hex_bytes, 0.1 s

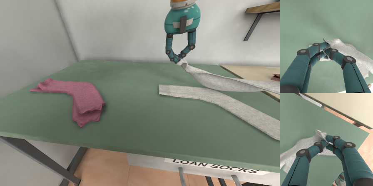R 381 94 174, 25 92 30, 44 17 -88, 0, tips 0 -7 146, 12 6 148, -12 5 147. L 141 92 356, 24 92 30, 96 -18 -23, 0, tips 0 5 146, 12 -5 147, -12 -5 148. Base. Head 9 36. Camera 360, 0 58 81, 100 0 0

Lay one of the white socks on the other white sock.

7BB8318947EE7DA81CFFF8008008008008008008008008007BC7E68967F77D9803FFF800800800800800800800800800800800800800800
